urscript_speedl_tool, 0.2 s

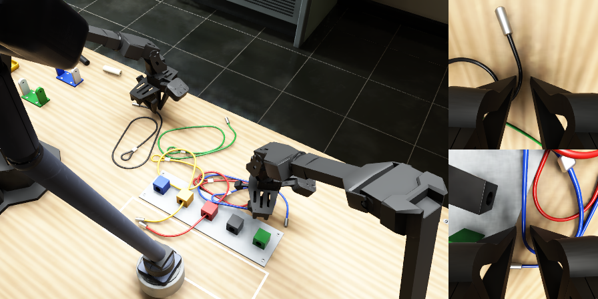R 110 872 569, 0 100 0, 9 0 100, 18. L -164 881 915, 2 100 -2, 62 0 78, 19. Camera 893, 3 75 66, 100 -3 0

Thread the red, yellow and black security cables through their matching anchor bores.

speedl(in_tool([-0.001, 0.000, 0.002, -0.01, 0.00, 0.00]), a=5) # right
rq_move(255) # right
speedl(in_tool([0.000, 0.000, 0.000, 0.00, 0.00, 0.00]), a=5) # left
rq_move(255) # left
